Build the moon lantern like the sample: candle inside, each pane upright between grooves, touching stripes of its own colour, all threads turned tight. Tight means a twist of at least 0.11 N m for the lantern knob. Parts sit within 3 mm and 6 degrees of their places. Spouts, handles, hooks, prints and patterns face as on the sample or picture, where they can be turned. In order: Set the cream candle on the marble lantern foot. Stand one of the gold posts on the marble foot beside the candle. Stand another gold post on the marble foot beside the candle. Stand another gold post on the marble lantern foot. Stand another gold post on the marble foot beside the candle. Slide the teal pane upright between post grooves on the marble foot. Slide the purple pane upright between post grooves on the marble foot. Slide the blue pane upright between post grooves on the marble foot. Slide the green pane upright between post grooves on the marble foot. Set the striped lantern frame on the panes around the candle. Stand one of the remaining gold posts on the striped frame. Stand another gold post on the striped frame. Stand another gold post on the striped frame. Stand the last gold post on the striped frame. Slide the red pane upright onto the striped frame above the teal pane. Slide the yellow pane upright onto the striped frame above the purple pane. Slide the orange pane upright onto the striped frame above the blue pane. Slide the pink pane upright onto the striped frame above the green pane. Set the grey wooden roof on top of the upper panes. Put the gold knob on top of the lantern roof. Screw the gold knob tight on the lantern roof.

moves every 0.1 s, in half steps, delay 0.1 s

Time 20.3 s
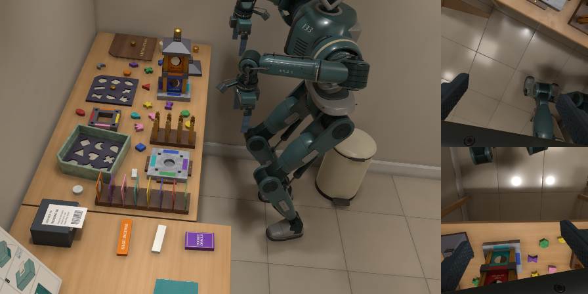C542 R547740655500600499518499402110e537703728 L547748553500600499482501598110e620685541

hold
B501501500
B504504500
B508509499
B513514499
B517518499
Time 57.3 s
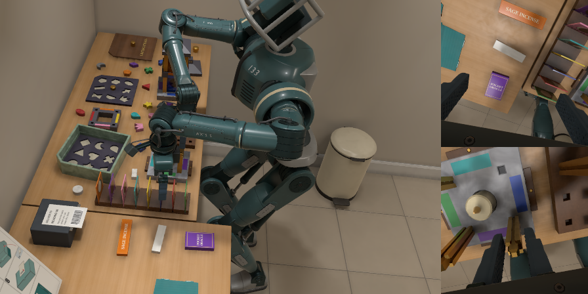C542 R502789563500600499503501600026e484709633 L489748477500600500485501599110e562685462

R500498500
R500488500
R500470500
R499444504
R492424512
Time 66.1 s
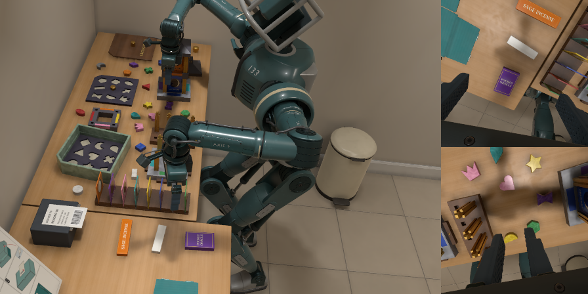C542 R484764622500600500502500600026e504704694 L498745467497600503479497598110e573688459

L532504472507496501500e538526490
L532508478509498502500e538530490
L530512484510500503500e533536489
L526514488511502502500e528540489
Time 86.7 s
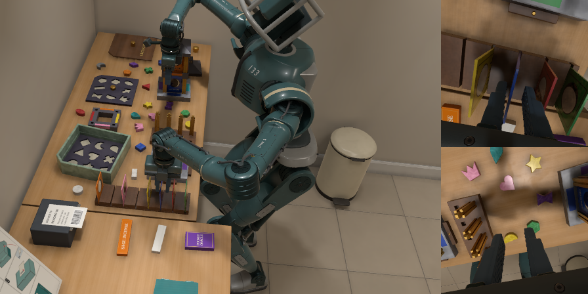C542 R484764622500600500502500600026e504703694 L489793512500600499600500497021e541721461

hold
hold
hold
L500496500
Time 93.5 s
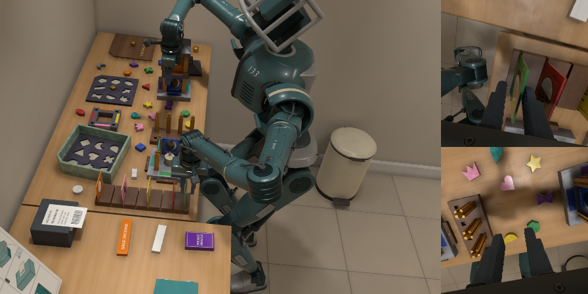C542 R484764622500600500502500600026e505704694 L509793511501600499400501503021e555717456

Le501498498
hold
hold
L500498500500500500479
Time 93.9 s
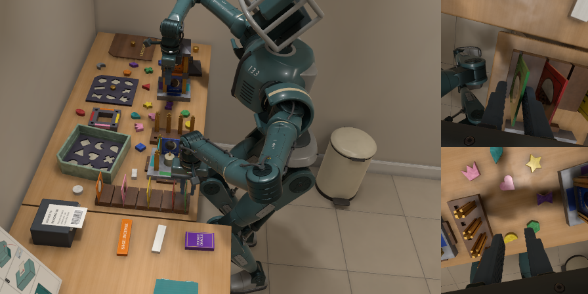C542 R484764622500600500502500600026e504703694 L509793511500600499400500504021e555717456

hold
hold
hold
hold
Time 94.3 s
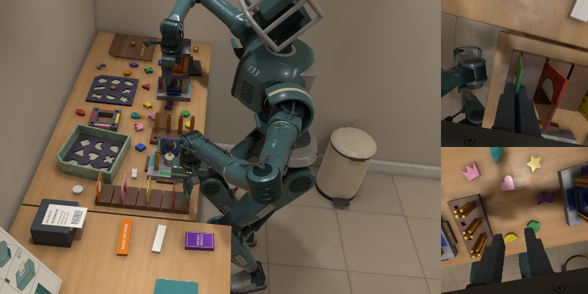C542 R484764622500600500502500600026e504703694 L509793511500600499400500504003e555716456

L500488500
L500472500500502500500
L498446506500510500500
L493422515500520500500
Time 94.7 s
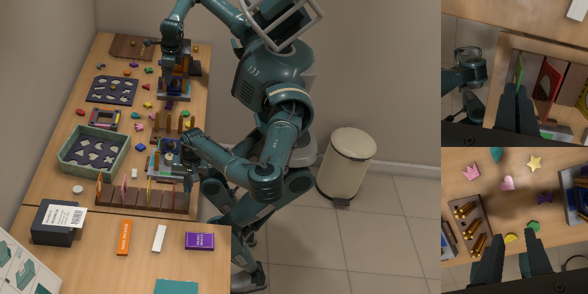C542 R484764622500600500502500600026e504703694 L509789511500600499400500505002e555716456

L481412534500544500500
L473414553498570499500e442456524
L467434564498586499500e429456534
L463456568500592500500e427460542
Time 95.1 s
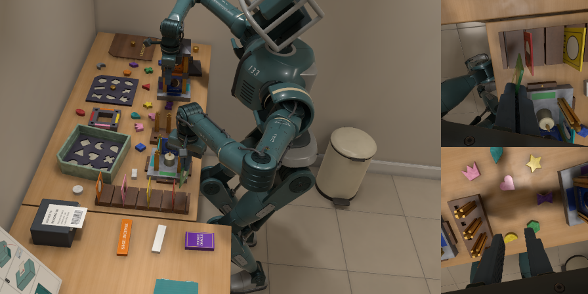C542 R484763622500600500502500600026e504703694 L504771520500600498410501543002e549709458

L464474569500594500500
L463480571500594500500
L464484567501592498500
L467484564501588498500
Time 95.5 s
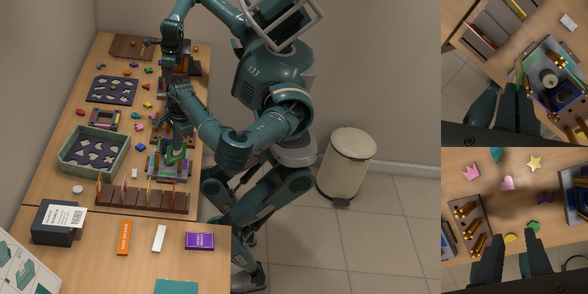C542 R484764622500600500502500600026e504703694 L496765535500600498458502591002e533703468

L473488550502570501500
L483492535502546501500e474492528
L491496516500524500500
hold
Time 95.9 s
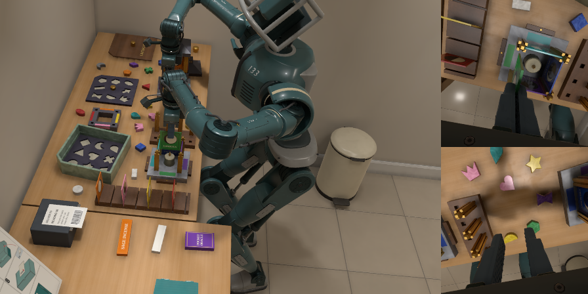C542 R484764622500600500502500600026e504703694 L491763544500600499502501600002e524702477

L500500500
hold
hold
L498510499
L500520497502500501500
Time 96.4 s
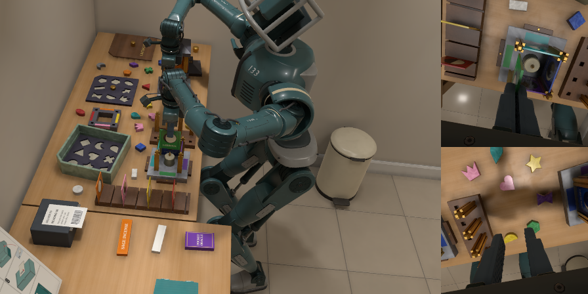C542 R484764622500600500502500600026e504703694 L491763545500600498504502600002e523701477

L500528497
L498530499
L500534500
L500540500
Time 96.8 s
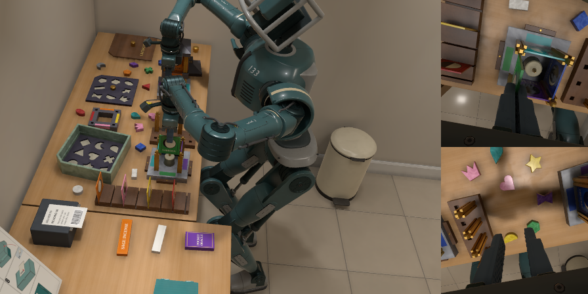C542 R484764622500600500502500600026e504703694 L491769544499600499504501600002e523704477

L500554500
L500566500
L500566500501498498500e490528505
L500556500e492520506
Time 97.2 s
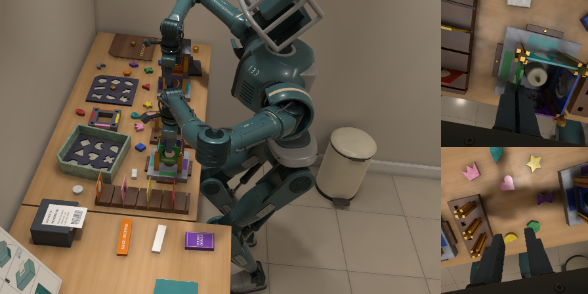C542 R484764622500600500502500600026e504703694 L491781544500600499504501600002e521710477

L500540500
L502526501
L502512501
hold
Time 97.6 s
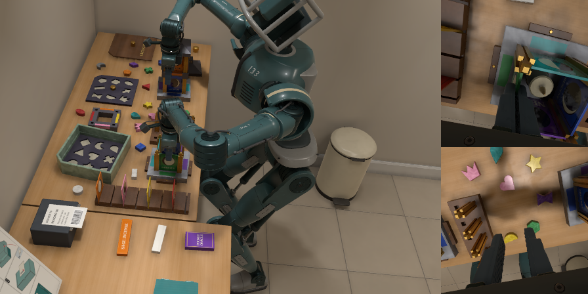C542 R484764622500600500502500600026e505703694 L491789544500600499503501600002e520713478

hold
L500500500
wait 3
R500500500500500500518 L500500500500500500519
hold
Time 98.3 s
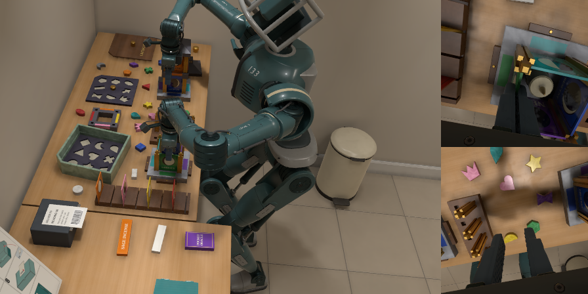C542 R484764622500600500502500600026e505703694 L491789544500600499503501600002e520713478

hold
hold
hold
R488504495 L500490500
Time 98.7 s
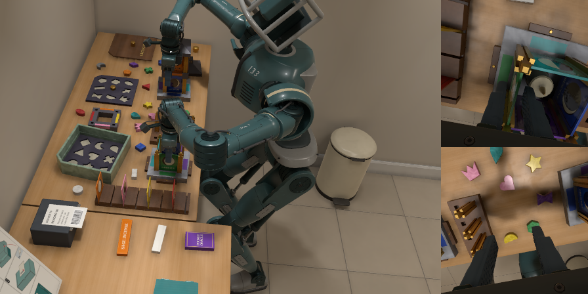C542 R484764622500600500502500600044e505703694 L491789544500600499503501600021e520713478

R471510488 L500476500
R443522477 L499456492
R418534467 L500436479
R400540459500498500500 L497438448
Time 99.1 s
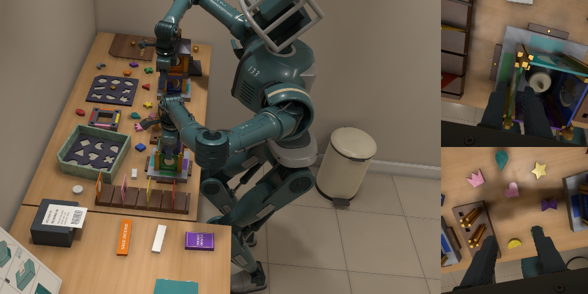C542 R477766619500600500502500600044e501704691 L491784544500600499503501600021e521711477

R395542457 L495454414
R393542456e456520425 L494466390e581494440
R390542456499498502500e460522418 L494470381500502500500e585498444
R390542456 L494472379e583504453
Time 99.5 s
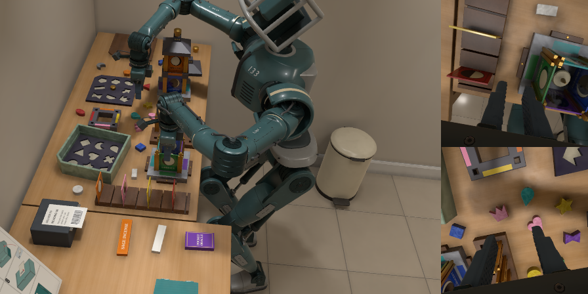C542 R455775610501600500501500600044e491709676 L490772527500600500503500600021e534708467

R390544456 L494472379500500500500e578508461
R399544458 L494472381
R412542464499498504500 L494474387
R441542476 L496478412
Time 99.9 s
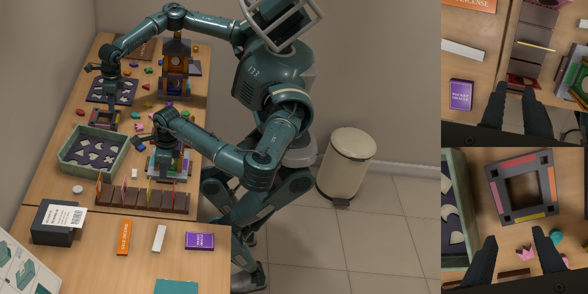C542 R433785601501600500501500600044e484717655 L489766501500600500503500600021e551710458

R471538488 L497484442
R490526497 L498492472
hold
hold
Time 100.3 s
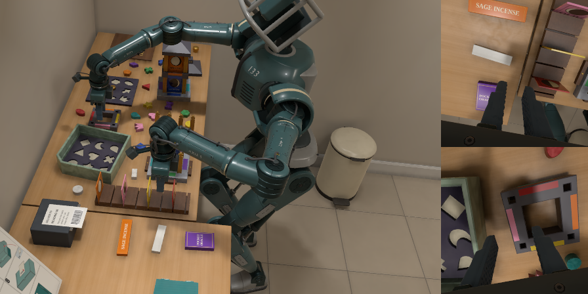C542 R425792598499600500500500600044e483723644 L488763487500600500503500600021e557711456

L500500500
R499500502
R500514503
R502530504
R505550504
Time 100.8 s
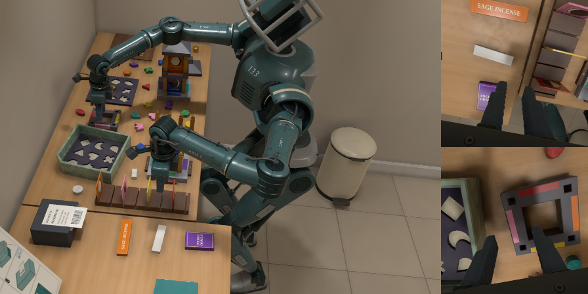C542 R425793598499600500500500600044e483723645 L488763487500600500503500600021e557711456

R503562503
R502558501
R500542500
R500522500
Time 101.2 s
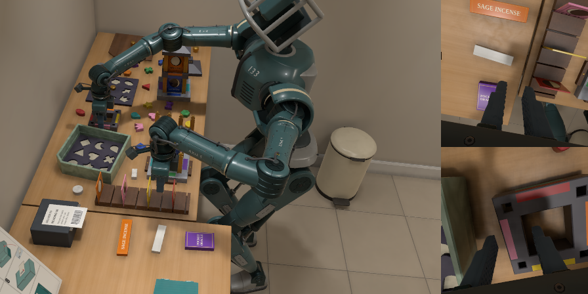C542 R426805599499600500500500600044e484729643 L488763487500600500503500600021e557711456

hold
hold
R500500500500500500460
R500500500500500500460
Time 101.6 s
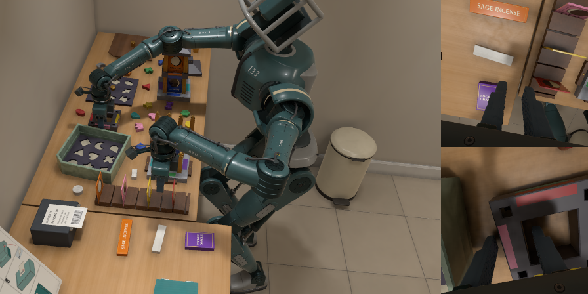C542 R426808599499600500500500600044e484731643 L488763487500600500503500600021e557711456

R500500500500500500460
hold
hold
hold
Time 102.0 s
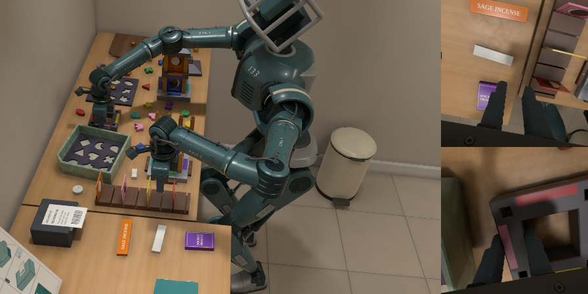C542 R426808599499600500500500600025e484731643 L488763487500600500503500600021e557711456

hold
R500490500
R500476500
R500448500
R503424500
R515410489
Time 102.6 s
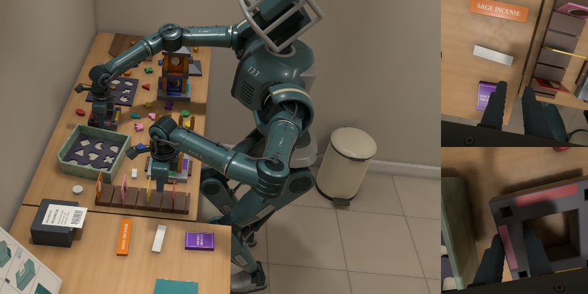C542 R426803599499600500500500600025e483728644 L488763487500600500503500600021e557711456

R533412473
R555430455
R575454438
R587472430500502497500
